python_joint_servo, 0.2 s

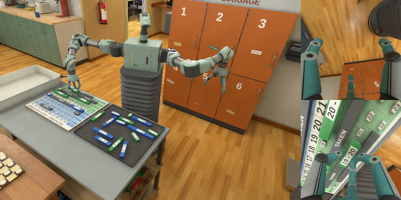R joints 76 106 -97 123 -122 84 14, 229 -524 58, 0 0 -100, -94 34 0, 16, tips 0 -24 147, 6 10 142, -6 10 142. L joints 99 22 72 114 32 125 88, 182 581 256, 0 0 -100, 0 -100 0, 142, tips 0 82 147, 71 -41 147, -71 -41 147. Torso joints 353. Base. Camera 1433 314 904, -82 -13 -56, -20 98 6
right.servo_j([1.319, 1.849, -1.686, 2.143, -2.134, 1.464, 0.241])
right.gripper.move(0.016)
right.move_thumb(0.000, -0.024, 0.147)
right.move_index(0.006, 0.010, 0.142)
right.move_middle(-0.006, 0.010, 0.142)
left.servo_j([1.722, 0.381, 1.248, 1.989, 0.563, 2.186, 1.530])
left.gripper.move(0.142)
left.move_thumb(0.000, 0.082, 0.147)
left.move_index(0.071, -0.041, 0.147)
left.move_middle(-0.071, -0.041, 0.147)
torso.move(0.353)
base.move(0.000, 0.000, 0.000)

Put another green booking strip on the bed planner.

right.servo_j([1.317, 1.844, -1.696, 2.140, -2.135, 1.451, 0.248])
right.gripper.move(0.001)
right.move_thumb(0.000, -0.002, 0.136)
right.move_index(-0.005, -0.003, 0.132)
right.move_middle(0.006, -0.003, 0.132)
